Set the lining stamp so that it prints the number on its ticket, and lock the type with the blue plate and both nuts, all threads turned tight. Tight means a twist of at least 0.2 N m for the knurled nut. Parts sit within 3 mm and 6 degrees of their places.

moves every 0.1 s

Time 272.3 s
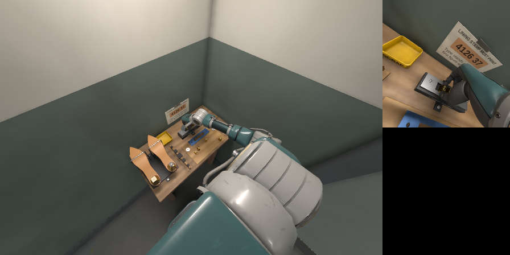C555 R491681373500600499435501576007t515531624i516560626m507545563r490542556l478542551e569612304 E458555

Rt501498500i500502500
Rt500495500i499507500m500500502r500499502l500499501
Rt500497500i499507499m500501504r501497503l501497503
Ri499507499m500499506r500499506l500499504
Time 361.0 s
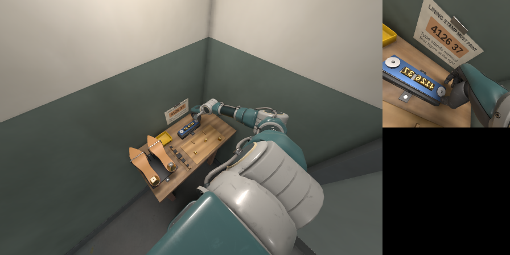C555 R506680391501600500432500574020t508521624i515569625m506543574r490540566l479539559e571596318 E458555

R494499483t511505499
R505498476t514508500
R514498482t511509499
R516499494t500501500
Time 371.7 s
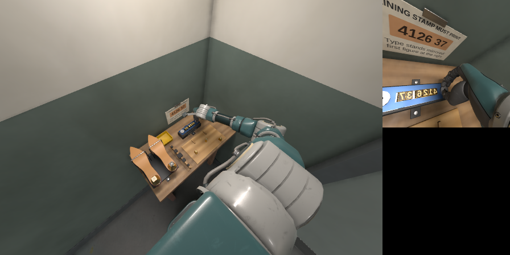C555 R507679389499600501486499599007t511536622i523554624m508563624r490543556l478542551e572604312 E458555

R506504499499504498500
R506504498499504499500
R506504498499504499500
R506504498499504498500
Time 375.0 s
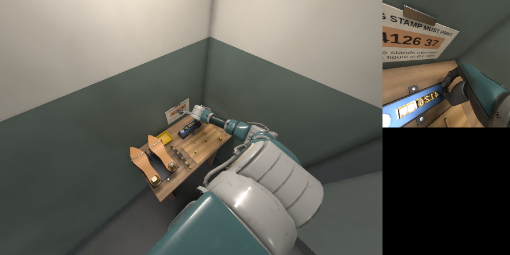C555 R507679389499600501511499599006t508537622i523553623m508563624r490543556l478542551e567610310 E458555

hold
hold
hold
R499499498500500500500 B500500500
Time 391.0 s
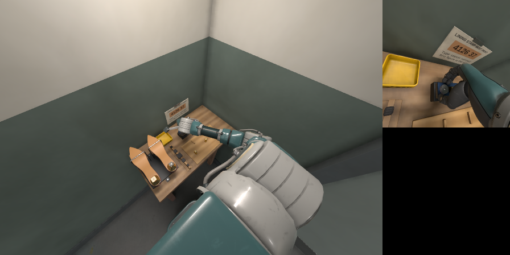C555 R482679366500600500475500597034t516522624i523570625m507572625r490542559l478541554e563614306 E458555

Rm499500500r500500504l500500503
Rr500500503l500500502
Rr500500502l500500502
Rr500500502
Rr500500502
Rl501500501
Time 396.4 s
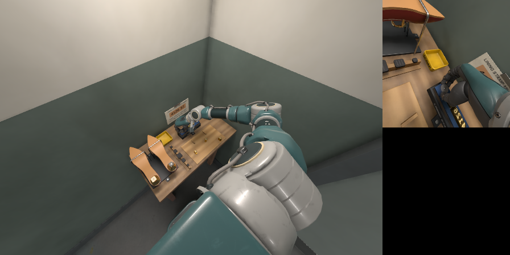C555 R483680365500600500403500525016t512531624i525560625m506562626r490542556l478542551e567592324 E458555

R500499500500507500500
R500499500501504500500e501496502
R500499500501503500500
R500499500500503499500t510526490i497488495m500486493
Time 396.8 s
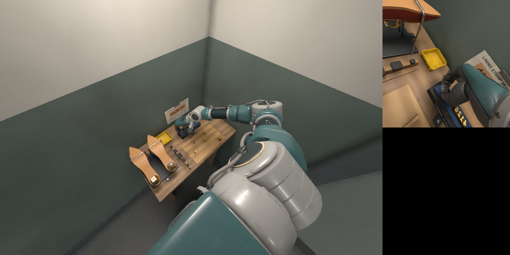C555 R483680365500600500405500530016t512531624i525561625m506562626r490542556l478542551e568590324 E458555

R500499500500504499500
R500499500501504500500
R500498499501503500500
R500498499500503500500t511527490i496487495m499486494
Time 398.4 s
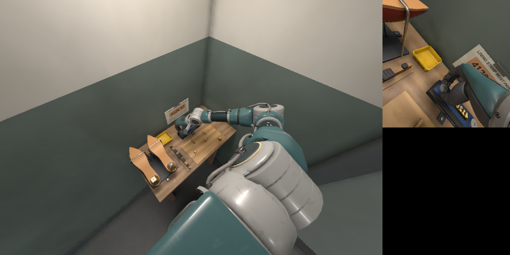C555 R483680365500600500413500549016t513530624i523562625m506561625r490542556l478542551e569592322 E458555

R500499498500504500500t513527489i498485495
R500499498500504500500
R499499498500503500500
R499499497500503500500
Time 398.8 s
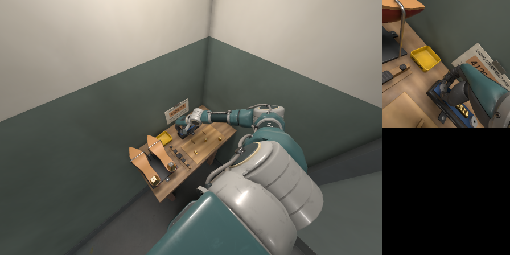C555 R483680366500600500415500552016t513531624i525562625m506561625r490542556l478542551e569593321 E458555

R499499497500503500500
R499499497500504500500t514527489i496485494
R499499497500506500500
R499499497500508500500
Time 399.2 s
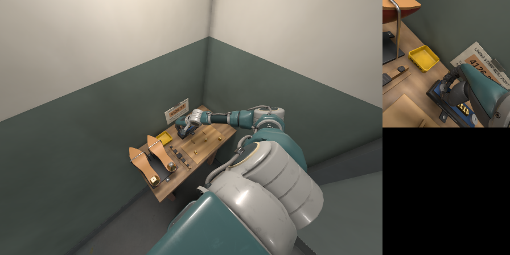C555 R483680365500600500418500557016t514530624i524562625m506561625r490542556l478542551e570594320 E458555

R499499497500509500500
R499499498500509500500
R499499497500509500500
R499499497500509500500
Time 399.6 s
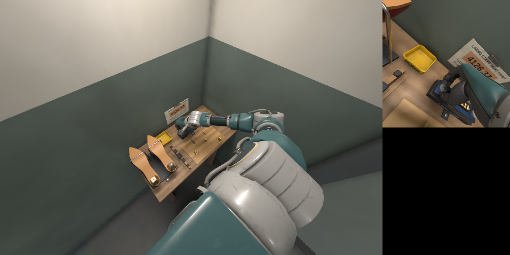C555 R483680366500600500425500566016t513530624i523562625m506561625r490542556l478542551e570597318 E458555

R500499498500497500500
R500499498500494500500
hold
R499499498
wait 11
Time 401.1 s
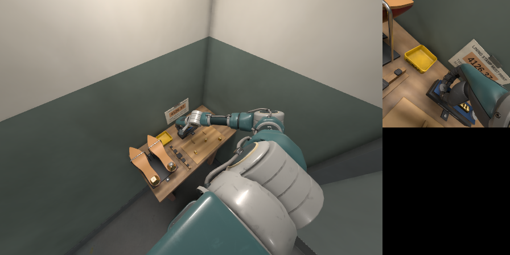C555 R483680366500600500422500563016t515530624i523562625m506561625r490542556l478542551e570596319 E458555

R499499498500503500500
R498499498500505500500
R498499498500507500500
R498499498500507500500
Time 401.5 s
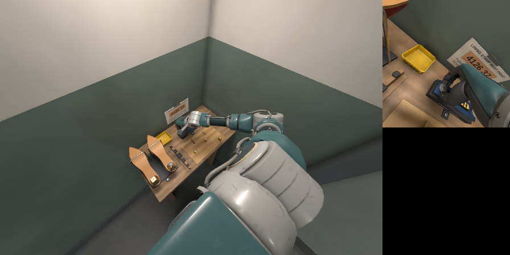C555 R483680366500600500427500568016t514530624i523562625m506560625r490542556l478542551e570598318 E458555

R498499498500507500500
R498499498500506500500t514528489i497483494m499490496
hold
R498499497500502501500
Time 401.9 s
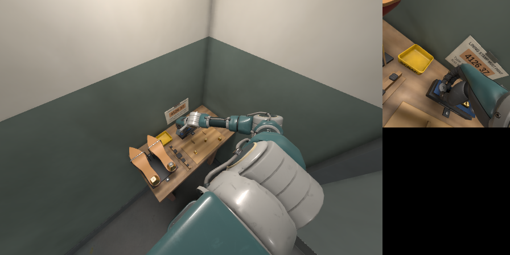C555 R483680366500600500430500572014t515530624i523563626m505557624r490542556l478542551e569599317 E458555

Ri497482493m500494497
hold
R497499498
hold
hold
hold
Rm501495498
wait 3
R500499498500500500500
hold
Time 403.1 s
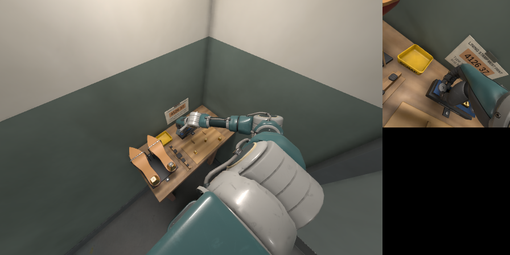C555 R483680366500600500431500572015t515531624i523563626m506557624r490542556l478542551e570599316 E458555

hold
hold
R500499499500500500500
hold
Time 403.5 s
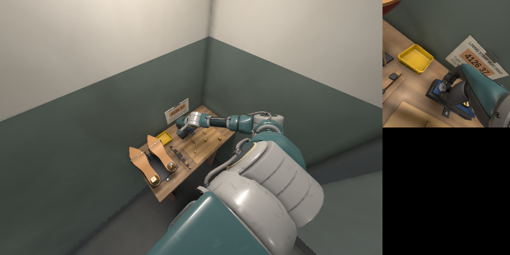C555 R484680366500600500430500571015t516531624i524563626m506557624r490542556l478542551e570599317 E458555

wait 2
Rt512526489m500496498
Rt506513496i498491497m500498499
Rt500499500i500500501m499500500
Ri500501500m500501500
Rt501499500i500501500m500502500
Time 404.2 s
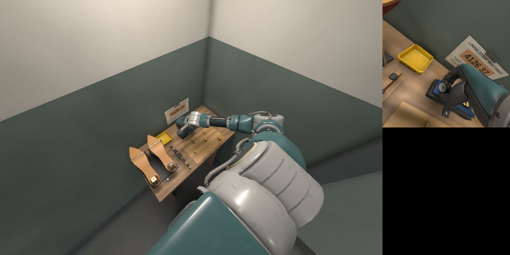C555 R484680367500600500430500572018t515529624i524566626m506558625r490542556l478542551e570599317 E458555

Rt501499500i500502499m500503500
Rt501497500i500503500m500504500
Rt500491500i500508500m500511501r500498503l500499501
Rt500493500i500506500m501510501r500498506l501498505
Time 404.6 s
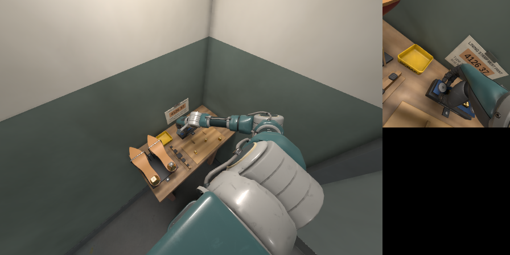C555 R484680367500600500430500572032t515523624i524572626m506567625r490541558l478541551e570599317 E458555

Rt500497500i500502499m500507500r500499505l500499504
Rm500503500r500500503l501499506
Rr500500502
Rr500500502l501499504
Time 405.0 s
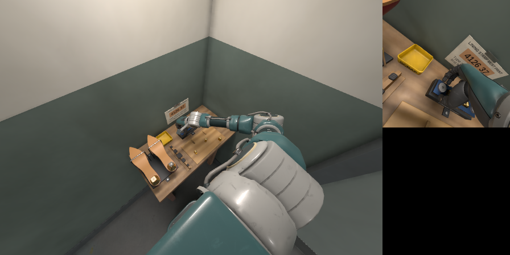C555 R484680367500600500430500572035t515522624i524572625m506571625r490540563l479539559e570599317 E458555

Rr500500502l500500502
Rr500500502
Rr500500502
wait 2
R498496497
R497492497
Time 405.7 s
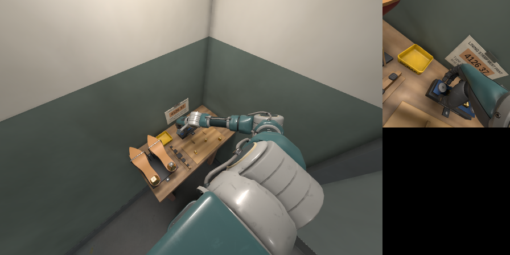C555 R483679366500600500430500572035t515522624i524572625m506571625r490540565l479539560e570599317 E458555

R500488499
R505488504500497500500
R515491513500492500500
R525496521500487500500
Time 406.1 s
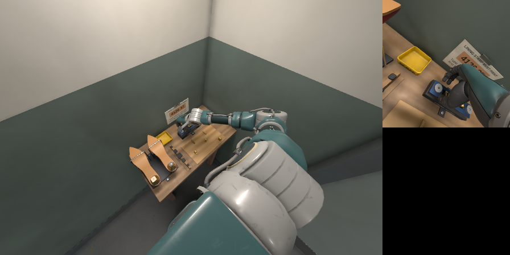C555 R486675369500600500427500568035t515522624i524572625m506572625r490540565l479539560e572594319 E458555

R530498525500485500500
R529499524500485500500
R527498523500486500500
R526498522500486500500
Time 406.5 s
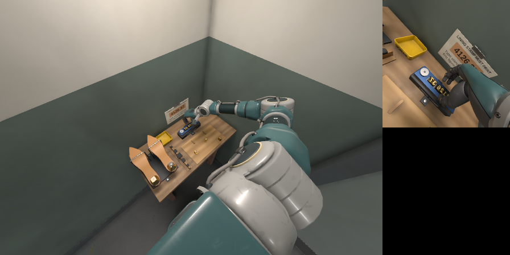C555 R497675379501600500414501552035t515522624i524572625m506572625r490540565l479539560e573585323 E458555

R526498522501486500500e497510497
R522500517500487501500e495517494
R517501512500490501500
R509504506500494500500
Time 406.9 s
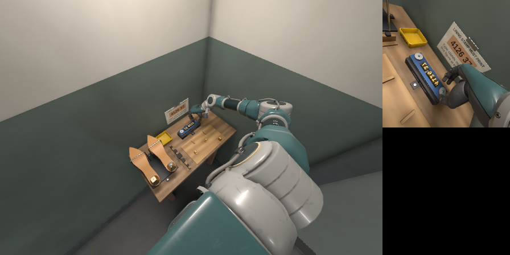C555 R507675387500600500407500536035t515522624i524572625m506572625r490540565l479539560e572589322 E458555

R503509502
R500510499
R499508498
R500504498
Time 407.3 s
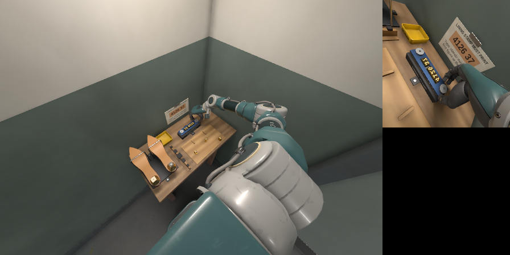C555 R508679388500600499406500534035t515522624i524572625m506572625r490540565l479539560e570592322 E458555

hold
hold
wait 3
R499499499
hold
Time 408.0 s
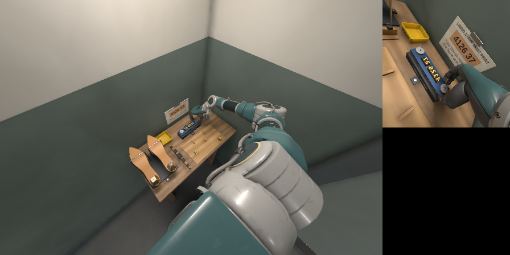C555 R508680388500600500406500534035t515522624i524572625m506572625r490540565l479539560e569592322 E458555

hold
hold
R500499498501499500500
Rt500503500i500498500m500497500
Rt500505500i500496500m500495500
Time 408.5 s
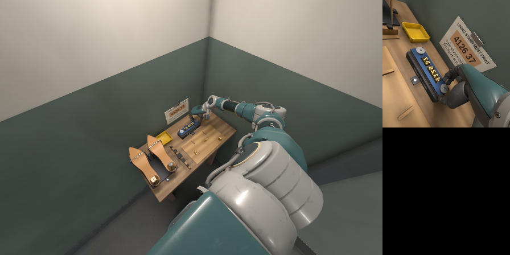C555 R507680388500600500406500533034t515522624i524571625m506571625r490540565l479539560e569592321 E458555

Rm500495500
Rt500504500i500496500m500495500
Rt500504500i500496500m500495500
Rt499504500i500496500m500495500
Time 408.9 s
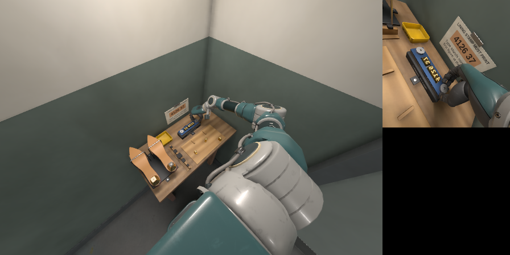C555 R507680388500600500406500533022t516528624i524566625m506564625r490540565l479539560e569592321 E458555

Rt499501500i500496500m500495500
Rt500499500i500496501m500500499
R500499498t500502499i499500500m500498499
Rt501513497i499497499m500494498r500500499l500500499
Rt502521494i499493497m500490496r500500497l501500497
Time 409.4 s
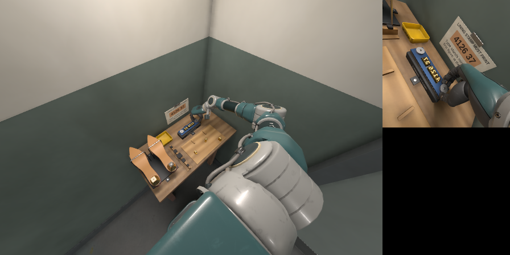C555 R508680388500600500406500533019t515529624i523564626m506562626r490540565l479539559e570592321 E458555

Ri499491497m500490496
Rm500489496r500500497l501500497
Rt501518494r500500497
Rl500500498
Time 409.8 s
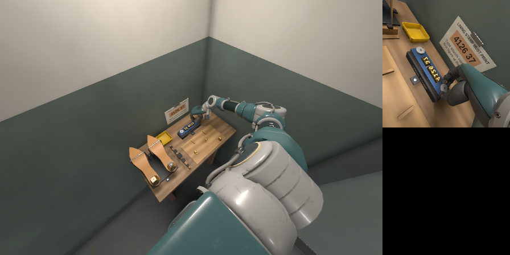C555 R508680388500600500406500533017t515530624i524563625m507562626r490540561l479539556e569592321 E458555

Rr500500497l500500498
hold
R499499498500501500500r500501497l500501498
R499499498500506500500
R500499498500511500500
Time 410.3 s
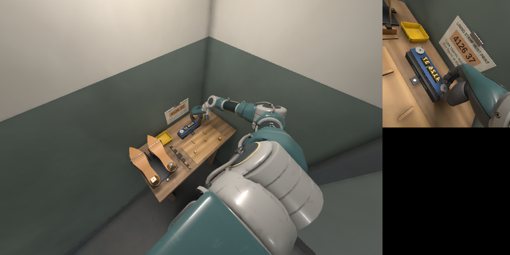C555 R507680388500600500407500536017t515530624i524563625m507562626r491541557l479540553e570592321 E458555

R500498498500514500500t502520493i498491497m499489495r499501499l500501499
R500499498500514500500t503519494i499492497m499489495
R500499499500512500500r499501499l500501499
R500498499500510500500t506521493i498491497m499488495r500501499l500501499
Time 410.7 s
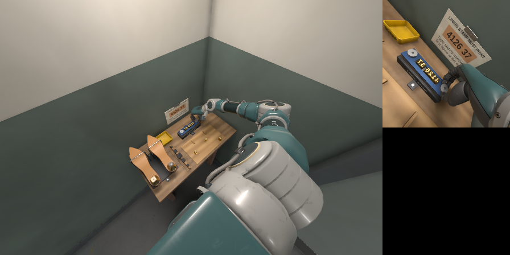C555 R508680388500600500415500553017t512530624i524562625m506562626r490542556l478541552e572589322 E458555

R500499499500509500500t507524492i498490497m499487494
R500499499500509500500t508526490i498489496m499486493
R500498498500509500500r500501500
R500498498500509500500t508526490
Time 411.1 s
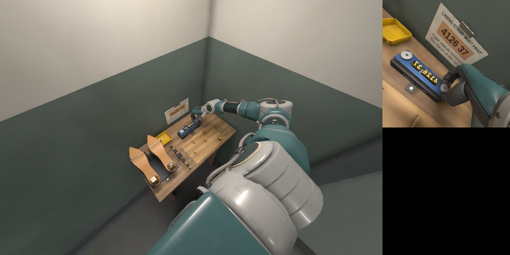C555 R508680388500600500422500563016t512531624i525562625m505561625r490543556l478542551e573587322 E458555

R500499498501509500500i497489496m500486494
R500498498501509500500e500497502
R499498498500507500500t510526490
R499499498500505500500
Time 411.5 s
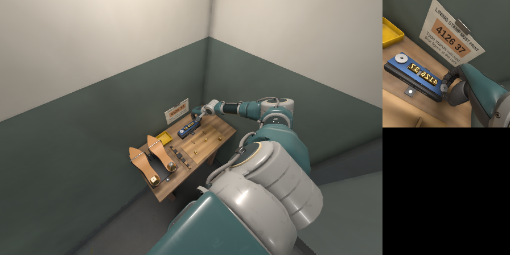C555 R508680388500600500430500571016t511531624i524562625m506562626r490543556l478542551e574586322 E458555

R499499498500503500500
R499499498500503500500t512526490i498488496m499485493
R500499498500504500500
R500499498500504500500
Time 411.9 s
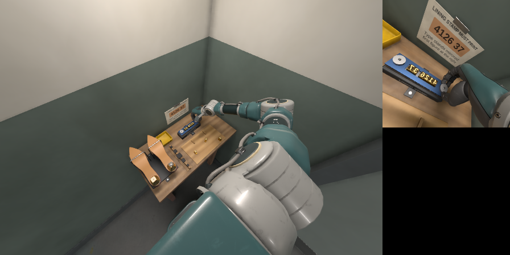C555 R508680388500600500433500574015t511531624i524561625m506562626r490543556l478542551e574586322 E458555

R499499498500503500500t514526490
R499499498500503500500
R499499498500504500500
R499499497500504500500
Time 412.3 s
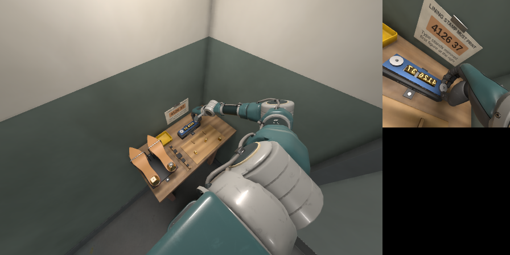C555 R508680389500600500436500577015t512531624i525562625m506559625r490543556l478542551e574587321 E458555

R498498497500503500500
R498499497500503500500t513526490i496486495m500489495
R498499497500506500500
R498499496500508501500
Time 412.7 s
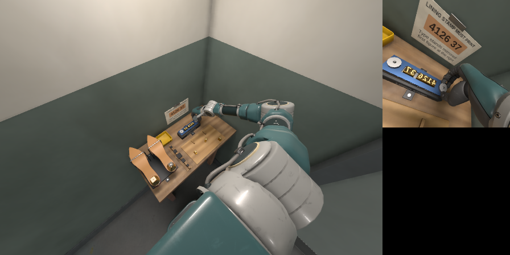C555 R508680388500600500440500580015t512531624i524563625m506559625r490543556l478542551e574588321 E458555

R498499496500507501500
R498499497500504500500t515526489
R498499497500503500500
R497499497500504500500
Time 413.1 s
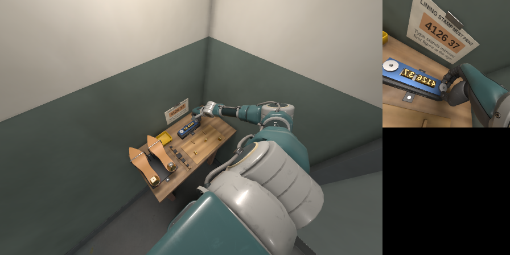C555 R508680388500600500445500583015t513531624i524563625m506559625r490543556l478542551e574589320 E458555

R497499497500504500500
R497499497500504500500
hold
R497499497500503501500
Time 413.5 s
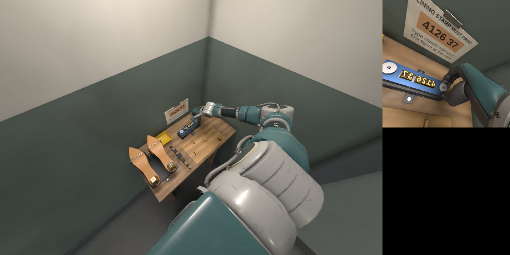C555 R508680389501600501449500586015t513531624i524563625m506559625r490543556l478542551e574590319 E458555

R497499497500504501500
R497499497500504500500
R497499497500504500500
hold
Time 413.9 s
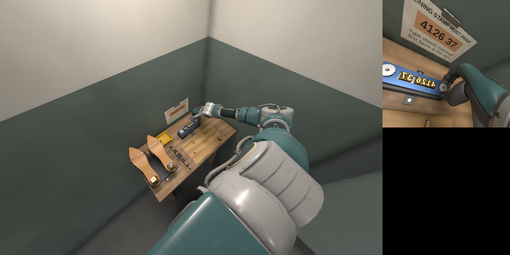C555 R508680389501600501452500588015t513531624i524563625m506559625r490543556l478542551e574591318 E458555

R497498497499503501500t516527489i497484494
R497499497499504501500
R497499497500504500500
R497499497500504500500
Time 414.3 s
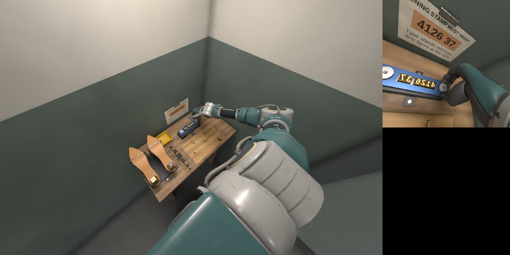C555 R508680388500600500456500590014t513531624i525563625m506559625r490543556l478542551e574592318 E458555

R497499497500504500500
R497499497500504501500
R500499498500500500500
hold
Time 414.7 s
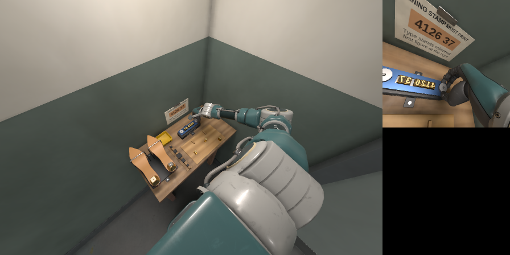C555 R508680389500600500458500591014t513532624i525563625m506559625r490543556l478542551e574592318 E458555

hold
Rt515526489i495483493
hold
hold
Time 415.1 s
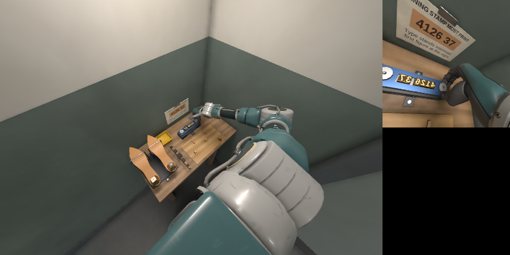C555 R509680389501600500457500590014t514532624i523564625m506557624r490543556l478542551e574592318 E458555

Rm499493496
Rm500500501
Rt510523491i499482494m500499500
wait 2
Rt509523491m500499499
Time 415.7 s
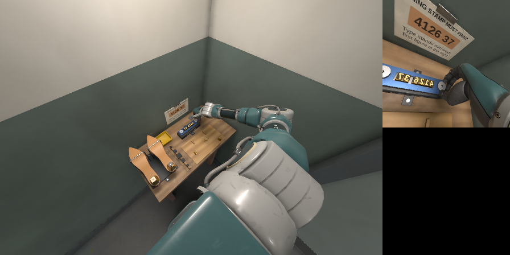C555 R509680389501600500458500591009t517533624i521565625m506549620r490543556l478542551e574592318 E458555

hold
hold
Rt508522491
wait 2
R494498497500504501500
R493498497500508501500
R493498497500509501500
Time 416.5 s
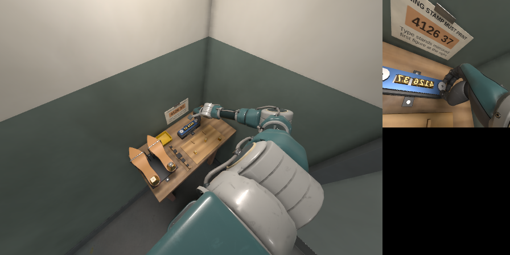C555 R509680389501600500463500593008t516533623i521565625m506549620r490543556l478542551e573593317 E458555

R493498497500509501500
R493498497500510501500
R494498497500510502500
hold
